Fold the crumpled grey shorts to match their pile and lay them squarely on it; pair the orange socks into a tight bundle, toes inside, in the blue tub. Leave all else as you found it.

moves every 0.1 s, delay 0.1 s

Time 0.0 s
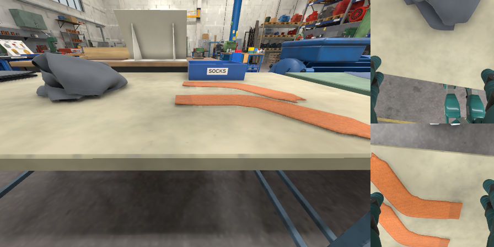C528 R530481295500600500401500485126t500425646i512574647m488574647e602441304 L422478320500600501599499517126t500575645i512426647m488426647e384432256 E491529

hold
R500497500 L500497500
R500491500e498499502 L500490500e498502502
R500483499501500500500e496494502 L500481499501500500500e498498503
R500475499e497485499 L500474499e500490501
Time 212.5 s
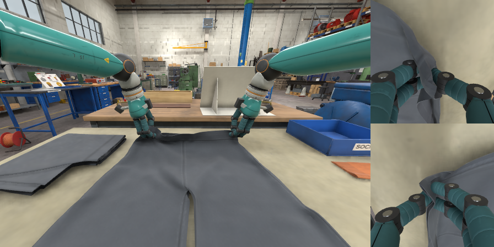C520 R551554364480595524510526404000t500493646i512506648m488505647e592485283 L473552363520595524508474596000t500502641i512492645m488492645e426483284 E500520

R501522501500500500500e517549505 L500522501e478526512
R502507503e515539504 L499507503502500500500e479521509
R501498503503500500500e509528502 L500498502503500500500e485514505
R501492503503500499500e503513500 L500492502e492506501
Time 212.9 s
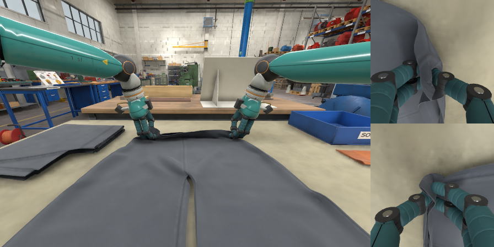C520 R551553364479595521510524403000t500493646i512506648m488505647e598494285 L472551363520595522508476597000t500502641i512492645m488492645e419483290 E500520

L500492503501500500500
hold
hold
hold
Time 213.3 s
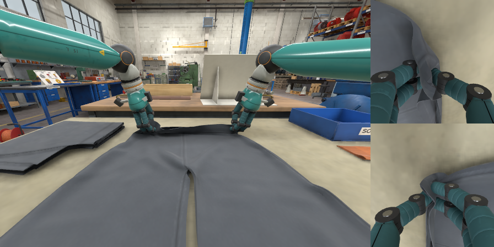C520 R551549365480595524510526404000t500493646i512506648m488505647e599495286 L473546364520595524508474596000t500502641i512492645m488492645e417482290 E500520

hold
E500509
E502532
E505562
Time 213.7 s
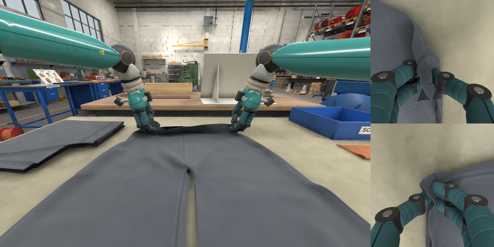C521 R551548365480595524510526404000t500493646i512506648m488505647e599495286 L473546364520595524508474596000t500502641i512492645m488492645e417482290 E500521

E507584
E507587
E505566
hold
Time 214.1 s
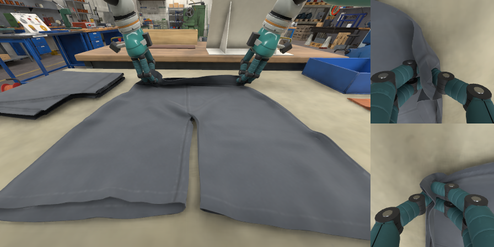C539 R554541365481595524507526404000t500493646i512506648m488505647e600487285 L476539367521595523511474596000t500502641i512492645m488492645e419474294 E502540

hold
hold
hold
hold
hold
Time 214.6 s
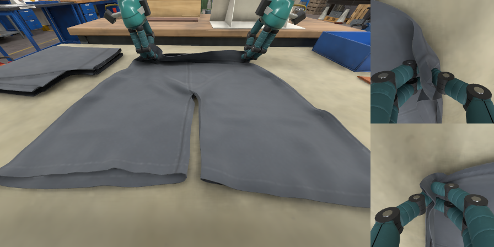C545 R555539366481595525507526404000t500493646i512506648m488505647e601485285 L477537368521595523511474596000t500502641i512492645m488492645e419472295 E502545

hold
R500498500 L500498500
R500497500e504504502 Le495501502
Re507508503 L499498500e492505504
Re508513505 L499501499500500500500e491510505
Re509512505 L500495502e491509505
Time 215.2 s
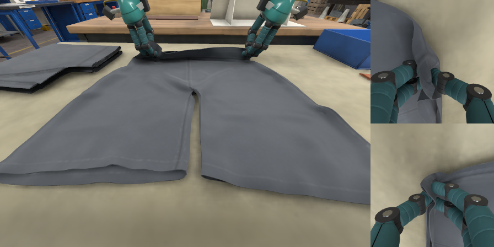C545 R555536366481595524507526404000t500493646i512506648m488505647e602485286 L477535368521595522511475596000t500502641i512492645m488492645e418471297 E502545

Re508515506 L500499500e492512506
R501499500e507514505 L500500500e493512505
R501499500e505512504 Le495510504
R500500500e503509504 L500500501e497509503
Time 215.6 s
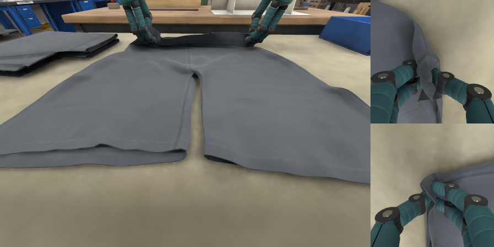C545 R555526367481595524507526404000t500493646i512506648m488505647e605481290 L477525369521595523511474596000t500502641i512492645m488492645e414466300 E502545

Re502508503 Le498507502
hold
hold
hold
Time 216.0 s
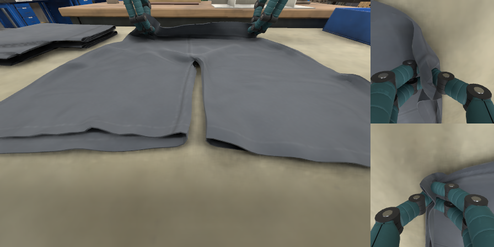C545 R555521368481595525507526404000t500493646i512506648m488505647e606479291 L477520370521595523511474596000t500502641i512492645m488492645e413464302 E502545

hold
hold
hold
hold
R501502504497500501500 L500502502497500500500
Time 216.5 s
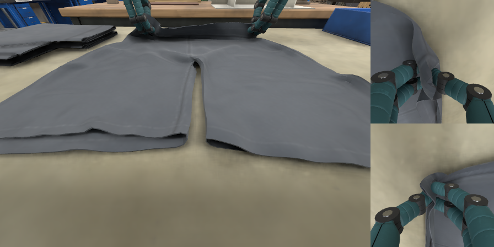C545 R555522368481595525507526404000t500493646i512506648m488505647e606479291 L477520370521595523511474596000t500502641i512492645m488492645e413464302 E502545

R501503507495499502500 L500503504495501500500
R500503509494499502500 L500504506494502499500
R500503509495499501500 L499504506495501499500
R500503508495499501500 L500504505495501500500
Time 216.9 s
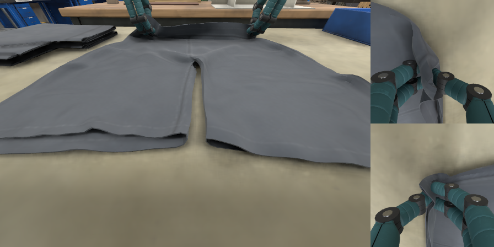C545 R555523370479596519507521402000t500493646i512506648m488505647e602478294 L477521371522596517512480597000t500502641i512492645m488492645e417464303 E502545

R501503508495499501500 L500503505495501500500
R501503509494499502500 L500504506494502499500
R500503508494499502500t500533478i500473485 L500504506495501499500t500481488
R500502506t500525484i500480489m500483490 L500503504497501500500t500487493i500515493m500514494
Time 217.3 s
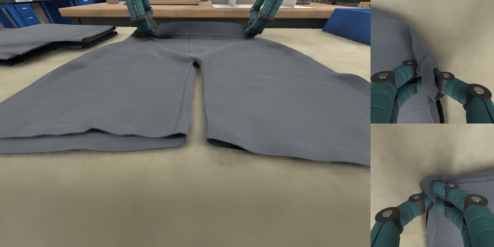C545 R556524374476597510508513401000t500493646i512506648m488505647e595476298 L477522373524597509514487598000t500502641i512492645m488492645e423465305 E502545

R500501503t500510494i500491495m500493496 L499502502t500501500i500503498m500503499
R501501501t500494499i500506499m500507500 L499501501500500500500t500512504i500496501m500495502
R501501502t500497499i500501499m500503500 L499501502t500514504i500494501m500493501
Rt500489499i500510499m500511500 L499501502t500517504i500491501m500490501
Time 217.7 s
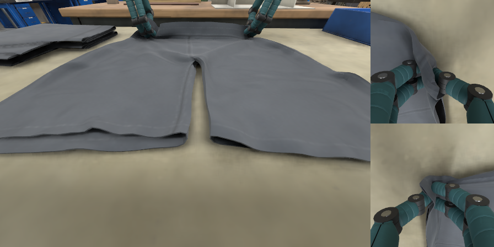C545 R555524375476597507509510401000t500492646i512507647m488506646e591475300 L477523374524597506515490598000t500505642i512491646m488491645e425466306 E502545

R500501502t500494500i500506500m500505500 L500501502i500494501m500494501
R500501502t500489500i500513500m500510500 L500501502i500494500m500494500
R500501502t500496500i500509500m500504500 Li500495500m500496500
Rt500496500i500511499m500506500 L500501501i500495500
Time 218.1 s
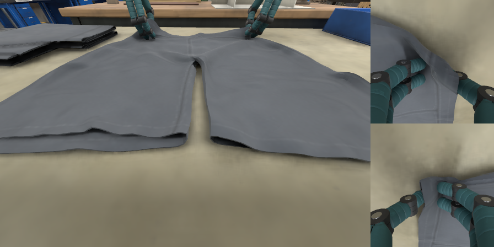C545 R556525376476597508509510401015t500483645i512515646m488515647e591474300 L477523375524597506515490598020t500521646i512483647m488483647e426466306 E502545

Rm500503500
Ri500505500 Li500497500
hold
Rt500503499m500497499
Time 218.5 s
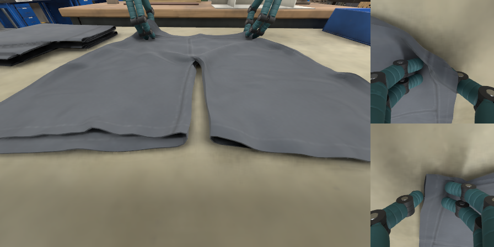C545 R556525376476597508509510401026t500479645i512525645m488520647e590474300 L477523376524597506515490598024t500521646i512480646m488480646e427466306 E502545

Rt500508497i500496499m500493498 Li500498501
R502499503502500500500t500513496i500491499m500490497 L498499503502499500500i500498501
R503498506504501500500t500497501i500497501m500503501 L495498507504499500500
R504497507505501500500i500498502 L494498509504499500500
R504497507505501500500m500507502 L495498509504499500500
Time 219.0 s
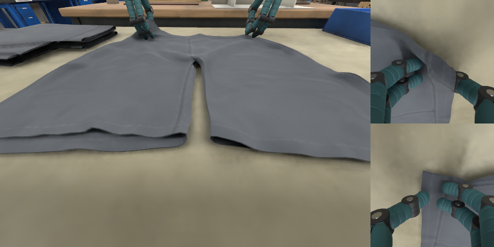C545 R556524378476596511508513401011t500488643i512520645m488513645e591474300 L476523377524597509514487598025t500521646i512478647m488480646e426466306 E502545

R505498508505501500500 L495498509505499500500
R504498508505502499500i500499500 L495498509505499500500i500501500
R504498508505502499500 L494498509505499500500
R504496506505502500500t500496500i500504500m500504500 L495496508504499499500t500504500i500498500m500496500
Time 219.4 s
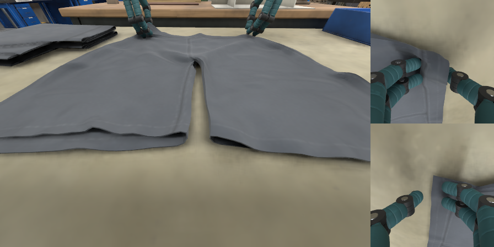C545 R558523381476595518506520402024t500479645i512520647m488520647e593475299 L473522381524596516512481597026t500522646i512478647m488480646e424465306 E502545

R502486501503503500500t500495500m500505500 L497487503502498501500i500497500m500495500
R500475495500504499500i500504500 L499477498501498502500i500496499
R500470492498505498500 L499471496500498503500i500498499
R500471492497506498500 L498472495500497503500
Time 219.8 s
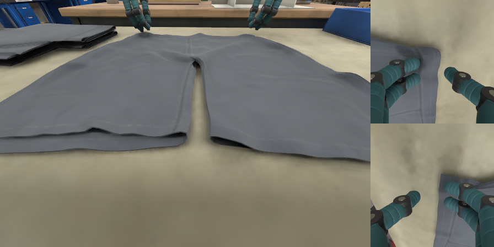C545 R559517382478595523502524403032t500475645i512524647m488524647e595473298 L472517382522595520510477597032t500525646i512475647m488476646e422462305 E502545

R500470492497506498500 L499472495500498503500i500501500
R500472493498505498500 L499474496499498502500
R500483495499503499500 L499484498
R500495498 L500495499
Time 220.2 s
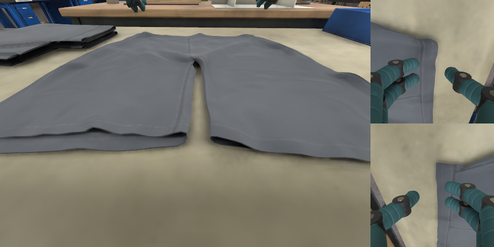C545 R559504379483596522495521402033t500474645i512525647m488525647e596467299 L471505381518596520508478597033t500525646i512475646m488475646e422456305 E502545

L500500500
hold
hold
hold
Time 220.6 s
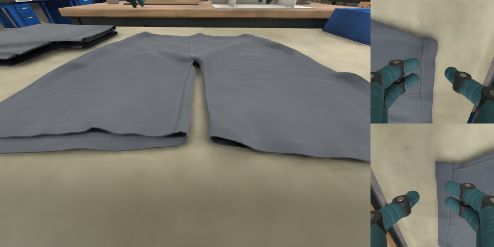C545 R559503378483596521494521402033t500474645i512525647m488525647e597466299 L471503380518596520508479597033t500525646i512475646m488475646e422455305 E502545

E500492
E500473
E500453
E500447
E500460
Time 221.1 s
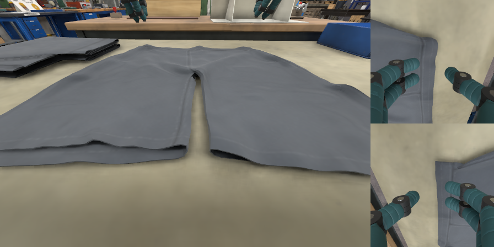C540 R559505377483596521494521402033t500474645i512525647m488525647e597468298 L471505379518596520508479597033t500525646i512475646m488475646e422457304 E502540

hold
hold
hold
hold
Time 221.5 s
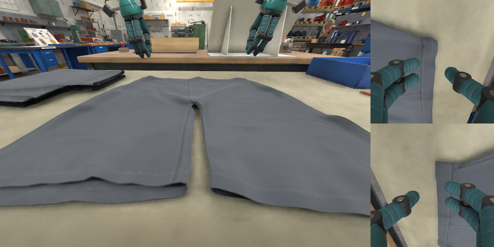C532 R559508376483596521494521402033t500474645i512525647m488525647e597471297 L471508379518596520508479597033t500525646i512475646m488475646e422460303 E502532

hold
hold
R493498482497506500500t500496500i500504500m500504500 L498500500500506503500t500504499i500496500m500497500
R486497464495512500500t500490500i500511500m500511500 L496499499499512505500t500511499i500489500m500490500
R485498457495515500500t500490500m500510500 L496498498499514506500t500510500
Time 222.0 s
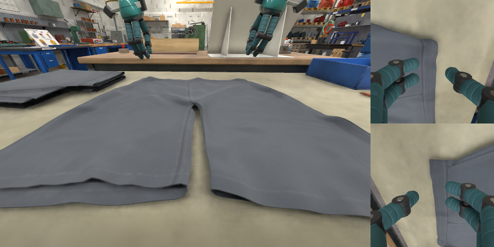C532 R557508371484597520488518402037t500472645i512526647m488526647e598472296 L471508378516597518514479597036t500527646i512474646m488474647e422460303 E502532

R484498456494515500500e516505491 L496499499499514506500
R483498456494515500500 L496500499498514506500
R484498456494515500500e511498494 L495500499498514506500
R484497456494515500500e511492494 L496498499499514506500
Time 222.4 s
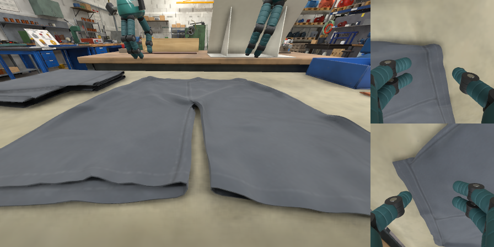C532 R550506353489598517467512406054t500464645i512535647m488535647e605475293 L469508378511598513536484592053t500536646i512465646m488466646e426458305 E502532

R483498456493515500500e509485496 L495499499499514506500
R483498456493515500500e507487497 L495500499498514506500
R483498457494515500500e505485498 L496499499498513506500
R483498457494515500500e503488499 L496499499499513506500
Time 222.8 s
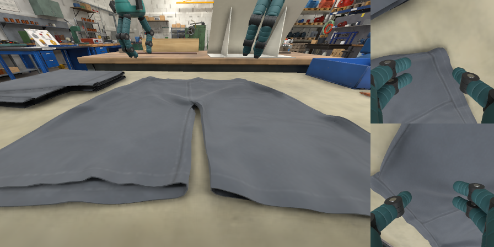C532 R544505334492599511447505415054t500464645i512535647m488535647e609470291 L466507377505599509555490583053t500536646i512465646m488465646e429457305 E502532

R483497456494515501500e501487500 L496499498499514506500
R484498457494514501500e500486500 L496500498498514506500
R484498457494514500500e497490502 L496499499498514506500
R484498457494515500500e492496505 L496499499499514506500
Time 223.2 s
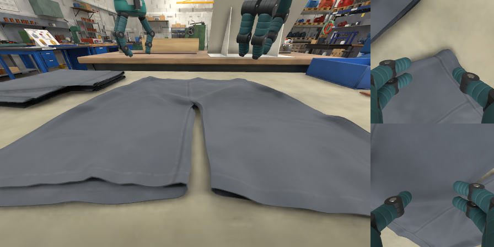C532 R537504315493600505430499429054t500464645i512535647m488535647e610465290 L465507376498600507572497570054t500536646i512465646m488465646e432456306 E502532

R483498457493515500500e490499507 L495500498499514506500
R484497457494515500500e490498507 L495499498498514506500
R485499461495514500500e491497506 L496499499498513505500
R491511475496509500500e495504503 L498508499499508503500
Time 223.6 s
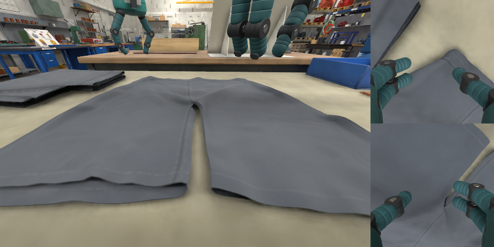C532 R530503297494600499416495446054t500464645i512535647m488535647e606463293 L462506376490599506584505553054t500536646i512465646m488465646e433455306 E502532

R497521491e500513500 L499513500
R499518499 L500512500
hold
hold
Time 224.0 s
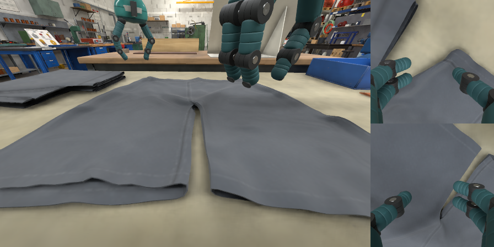C532 R528509292494600497413493451054t500464645i512535647m488535647e605466293 L462511375489599506587507549054t500536646i512465646m488465646e434457306 E502532

hold
B500500499
B500500493
B500499480
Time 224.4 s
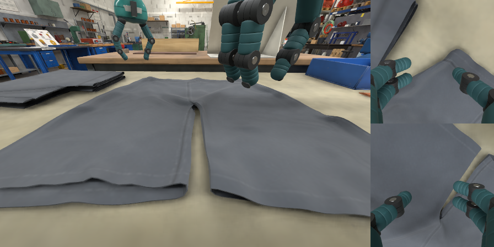C532 R528509292494600497413493451054t500464645i512535647m488535647e605466294 L462511375489599506587507549054t500536646i512465646m488465646e433457306 E502532

B500498465
B500497452
B500496441
B500496433
